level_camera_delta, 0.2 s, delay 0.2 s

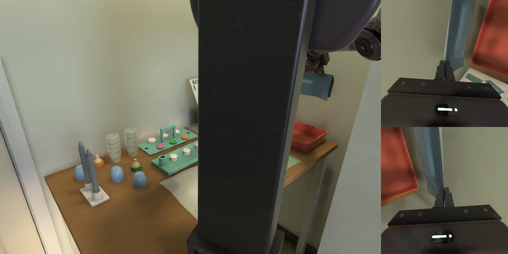R 563 240 1083, 54 71 45, 55 -70 45, 2. L 467 241 1206, 55 71 45, -55 71 -45, 2. Base. Camera 556, -1 41 91, 100 1 0

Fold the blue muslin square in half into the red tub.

R501500501500500500498 L500500501500500500498 B500500500
